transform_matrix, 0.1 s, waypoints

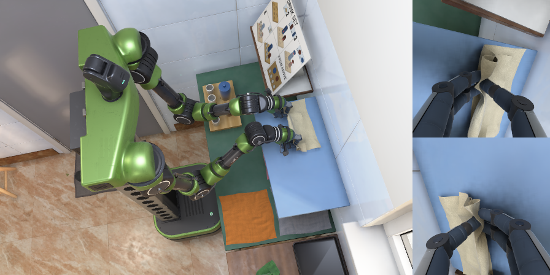R 628 -85 381, 45 -2 -89, -89 4 -45, 0, tips 0 -8 146, 12 4 147, -12 4 148. L 630 68 381, 45 4 -89, 89 9 45, 0, tips 0 6 146, 12 -5 148, -12 -6 147. Base. Camera 350 -612 1825, -6 40 -91, 98 -16 -13
right matrix: -0.043 -0.892 0.450 0.628 -0.999 0.038 -0.021 -0.085 0.001 -0.451 -0.893 0.381; gripper: 0.000; thumb: 0.000 -0.008 0.146; index: 0.012 0.004 0.147; middle: -0.012 0.004 0.148
left matrix: -0.097 0.890 0.446 0.630 0.995 0.088 0.040 0.068 -0.004 0.447 -0.894 0.381; gripper: 0.000; thumb: 0.000 0.006 0.146; index: 0.012 -0.005 0.148; middle: -0.012 -0.006 0.147
base: 0.000 0.000 0.000

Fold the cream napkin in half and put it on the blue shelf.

right matrix: -0.021 -0.818 0.575 0.618 -1.000 0.016 -0.014 -0.084 0.003 -0.575 -0.818 0.377; thumb: 0.000 0.019 0.129; index: 0.012 -0.015 0.135; middle: -0.012 -0.021 0.134
left matrix: -0.085 0.817 0.570 0.618 0.996 0.070 0.049 0.069 0.000 0.572 -0.820 0.377; thumb: 0.000 -0.022 0.129; index: 0.012 0.018 0.135; middle: -0.012 0.017 0.136
base: 0.000 0.001 0.000
